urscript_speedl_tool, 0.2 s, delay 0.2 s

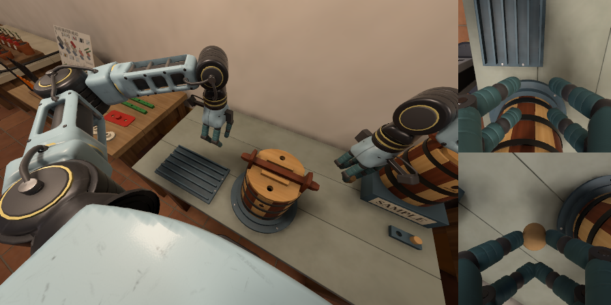R 345 397 208, 1 100 0, -97 1 -22, 17, tips 18 -17 129, 19 17 130, -19 5 126, -19 -5 126. L -36 384 331, 0 100 1, 48 0 88, 27, tips 18 22 131, 19 -22 131, -19 -22 131, -19 22 131. Base. Head 28 55. Camera 634, 0 82 57, 100 0 0

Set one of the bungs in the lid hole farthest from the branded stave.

speedl(in_tool([-0.113, 0.200, -0.027, 0.02, 0.02, 0.27]), a=5) # right
rq_move(251) # right
set_thumb([0.000, 0.000, 0.000]) # right
set_index([0.000, 0.000, 0.000]) # right
set_middle([0.000, 0.000, 0.000]) # right
set_ring([0.000, 0.000, 0.000]) # right
speedl(in_tool([0.002, 0.000, 0.000, 0.00, 0.00, 0.00]), a=5) # left
rq_move(194) # left
set_thumb([0.000, 0.000, 0.000]) # left
set_index([0.000, 0.000, 0.000]) # left
set_middle([0.000, 0.000, 0.000]) # left
set_ring([0.000, 0.000, 0.000]) # left
set_base([0.000, 0.000, 0.00])
set_head([0.00, 0.00])
